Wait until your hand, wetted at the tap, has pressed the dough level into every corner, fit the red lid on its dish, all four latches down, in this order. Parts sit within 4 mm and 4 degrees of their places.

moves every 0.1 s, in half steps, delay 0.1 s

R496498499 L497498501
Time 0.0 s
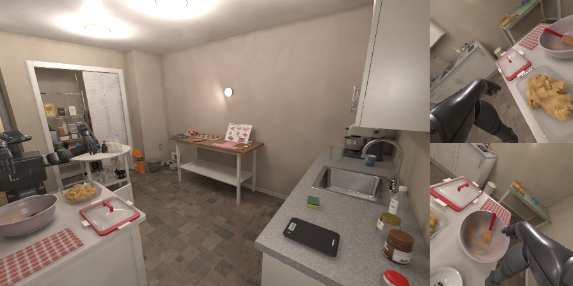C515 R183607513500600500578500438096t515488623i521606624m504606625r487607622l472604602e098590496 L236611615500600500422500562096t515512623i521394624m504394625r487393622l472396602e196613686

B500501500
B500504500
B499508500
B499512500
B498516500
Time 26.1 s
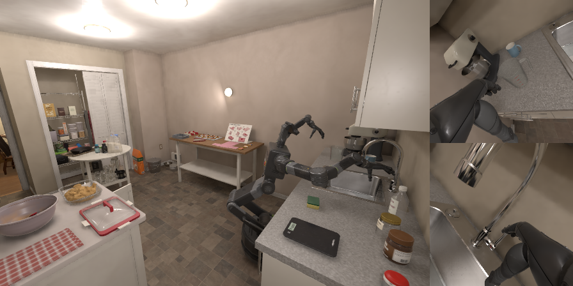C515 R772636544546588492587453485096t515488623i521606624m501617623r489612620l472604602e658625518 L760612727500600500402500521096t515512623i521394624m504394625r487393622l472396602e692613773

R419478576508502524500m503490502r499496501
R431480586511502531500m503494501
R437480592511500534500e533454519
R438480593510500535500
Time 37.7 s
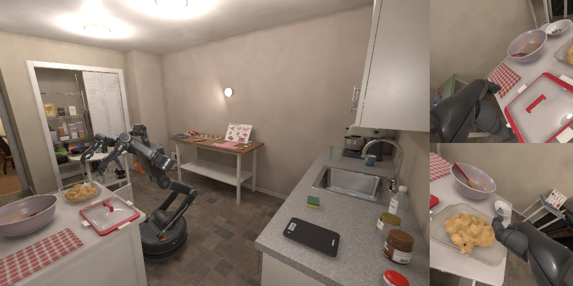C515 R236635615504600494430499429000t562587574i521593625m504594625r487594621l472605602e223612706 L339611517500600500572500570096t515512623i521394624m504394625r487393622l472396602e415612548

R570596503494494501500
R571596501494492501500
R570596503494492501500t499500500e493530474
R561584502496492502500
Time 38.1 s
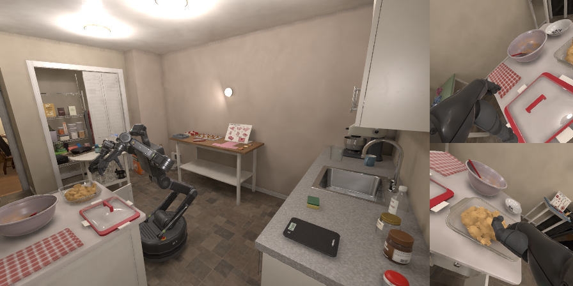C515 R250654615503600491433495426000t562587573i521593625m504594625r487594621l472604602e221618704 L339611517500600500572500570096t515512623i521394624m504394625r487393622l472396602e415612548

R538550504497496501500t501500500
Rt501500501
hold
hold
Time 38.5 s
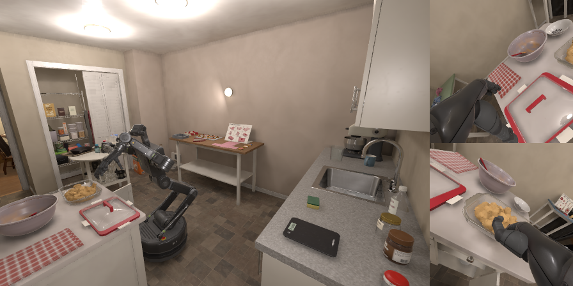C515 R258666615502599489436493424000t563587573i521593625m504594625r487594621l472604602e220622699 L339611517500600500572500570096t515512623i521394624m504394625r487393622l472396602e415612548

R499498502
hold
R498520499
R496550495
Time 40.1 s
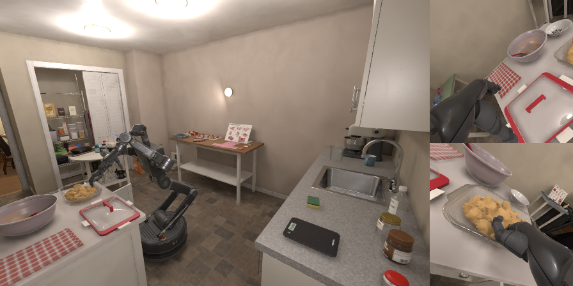C515 R249679605500599489424493435000t563587573i521592625m504590625r487594621l472604602e220630691 L339611517500600500572500570096t515512623i521394624m504394625r487393622l472396602e415612548

R476502486501534498500
R477502487501532498500
R479472484500522500500t499500501
R482432481500506500500t499500500
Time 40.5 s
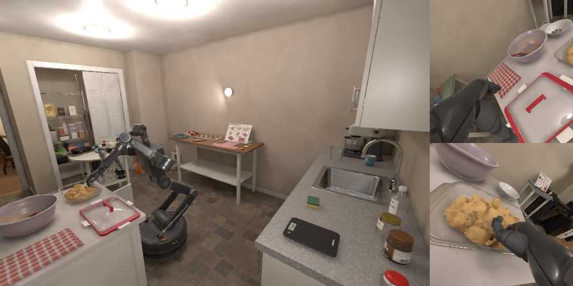C515 R244679602498599489412493453000t563586574i521592626m504592625r487594621l472604602e221630684 L339612517500600500572500570096t515512623i521394624m504394625r487393622l472396602e415612548

R470420459500490500500
R455444430500476500500
R440476405500468500500t501500500e507490476
R436492398498466499500
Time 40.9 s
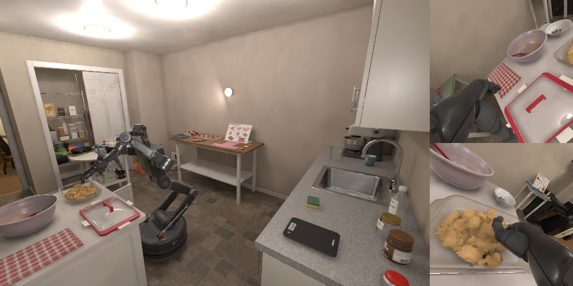C515 R239668594499599490414494450000t562587574i521593625m504593625r487594621l472604602e222625681 L339611517500600500572500570096t515512623i521394624m504394625r487393622l472396602e415612548

R432496395497466501500
R433498398497466501500
R441516411497470501500
R455542430497476501500
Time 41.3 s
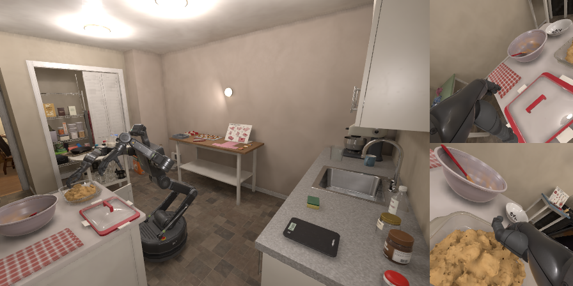C515 R226667574501599490427494432000t563587574i521593625m504593625r487594621l472605602e224626673 L339612517500600500572500570096t515512623i521394624m504394625r487393622l472396602e415612548

R485546468497484501500
R512530510t500500499
R527520532
R521530530499500502500t499500499
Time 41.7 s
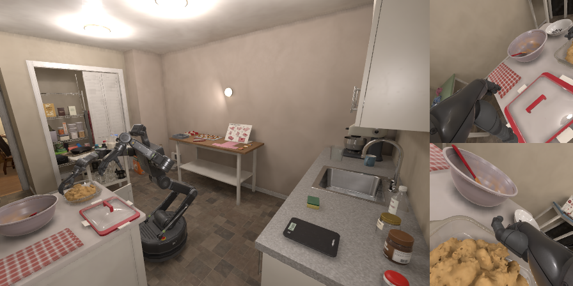C515 R222674566503599490436494424000t563587574i521593625m504593625r487594621l472605602e225630669 L339612517500600500572500570096t515512623i521394624m504394625r487393622l472396602e415612548

R507532522500492500500
R496522524500484500500t501500500
R492514531501476498500t501500500
R490510537501474498500
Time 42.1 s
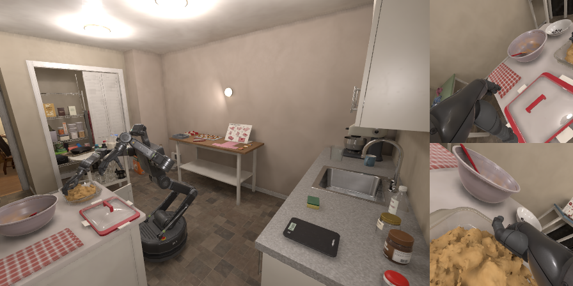C515 R224678570502599488439492421000t562587573i521593625m504598624r487595621l472604602e223632674 L339612517500600500572500570096t515512623i521394624m504394625r487393622l472396602e415612548

R492508538502474497500
R492508538504474498500t500501499
R493508536504474498500
R492508538504474498500
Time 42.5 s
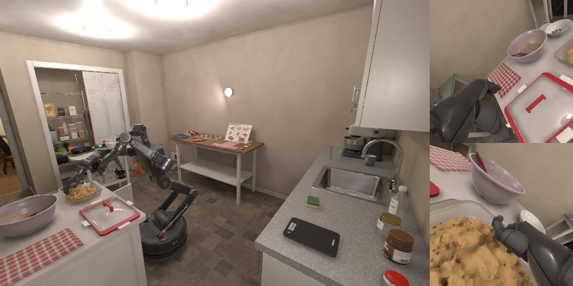C515 R222678576504599488454491412000t563587573i522597625m504601624r487595621l471604602e221633682 L339612517500600500572500570096t515512623i521394624m504394625r487393622l472396602e415612548

R492508538504474498500t500500499
R491508539504474498500
R490482534505484496500
R486444529506496494500
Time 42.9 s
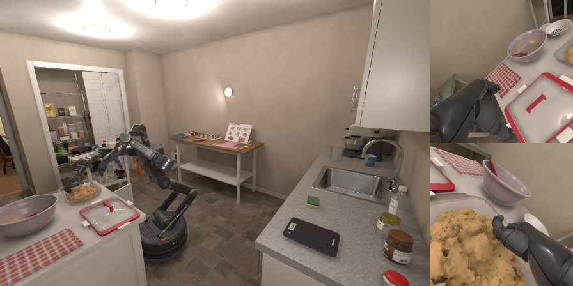C515 R220678581505599489470491405000t563587571i522601624m504603624r487594621l471604602e220634689 L339612517500600500572500570096t515512623i521394624m504394625r487393622l472396602e415612548

R474424536508510491500t499500500
R460432553510524488500
R450456568513532484500
R447470573514532483500t501500500
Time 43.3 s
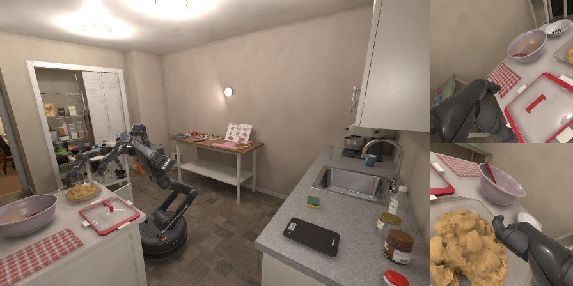C515 R215667588510599493466497406000t562587571i521594625m504594625r487594621l471604602e220629693 L339611517500600500572500570096t515512623i521394624m504394625r487393622l472396602e415612548

R446476575514532483500e501478539
R449478574513532484500
R449478574513534484500t500500501
R449478574513532484500t499499502
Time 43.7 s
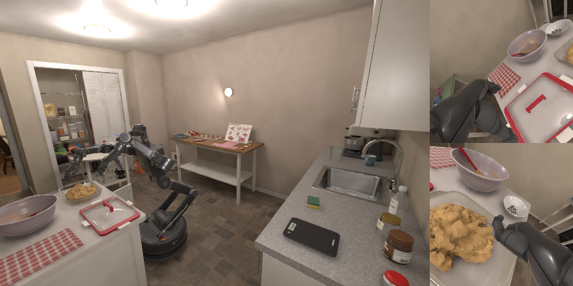C515 R206662602520598498446510416000t563587571i521593625m504594625r487594621l472602604e220626701 L339612517500600500572500570096t515512623i521394624m504394625r487393622l472396602e415612548

R449480574513532484500t499499502
R449480574513532484500t499499502
R463484557510524488500t500499502
R481492528506512494500
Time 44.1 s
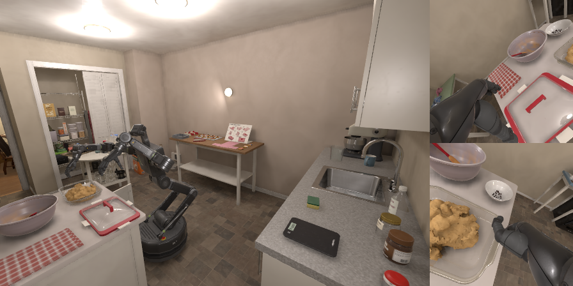C515 R196658617530595501431522431000t562586574i521593625m504594625r487594621l472602604e221624707 L339611517500600500572500570096t515512623i521394624m504394625r487393622l472396602e415612548

R498496506
hold
Rt500501499
hold
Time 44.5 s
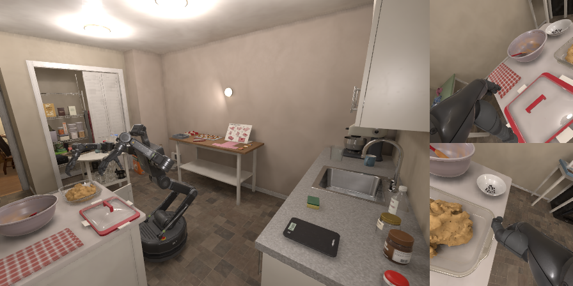C515 R194658620533594501428526436000t563586575i521593625m504594625r487594621l472602603e221623708 L339611517500600500572500570096t515512623i521394624m504394625r487393622l472396602e415612548

Rt499500500
Rt500501499i500505499m500501500
Rt499507499i501515496m500513500r500505500l499502499
Rt497513500i503536484m500532496r499519497l497504498
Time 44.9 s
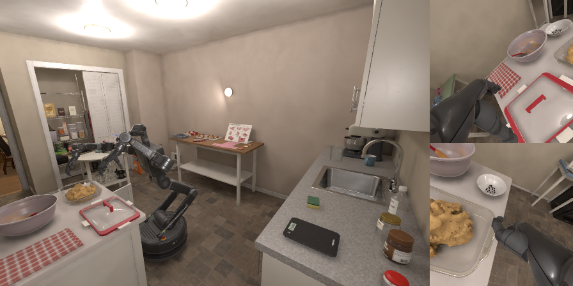C515 R194658620533594502428526435000t562586574i521594625m504594625r487594621l472603603e221623708 L339611517500600500572500570096t515512623i521394624m504394625r487393622l472396602e415612548

Rt495515499i505542475m500550483r497539486l493511492
Rt494512498i504529481m500544478r496538483l490516486
Rt492507499m500522487r497529481l491517483
Rt498503499i501507493m500510491
